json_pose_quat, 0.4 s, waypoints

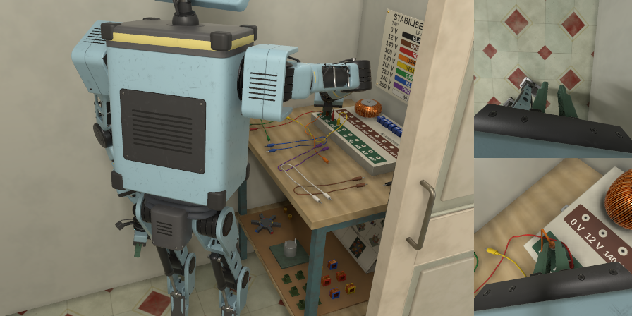R 661 -308 881, 57 8 -82, 15 -99 1, 10. L 34 288 474, -15 21 -97, 88 47 -4, 20. Base. Camera -1054 -537 1682, 80 30 -52, 34 -94 -2
{"right": {"position": [0.661, -0.308, 0.881], "rotation": [0.017, -0.951, -0.075, -0.299], "gripper": 0.010}, "left": {"position": [0.034, 0.288, 0.474], "rotation": [0.121, -0.514, -0.848, -0.051], "gripper": 0.020}, "base": [0.000, 0.000, 0.000]}

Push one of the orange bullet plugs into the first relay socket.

{"right": {"position": [0.660, -0.308, 0.879], "rotation": [0.015, -0.953, -0.069, -0.294], "gripper": 0.000}}
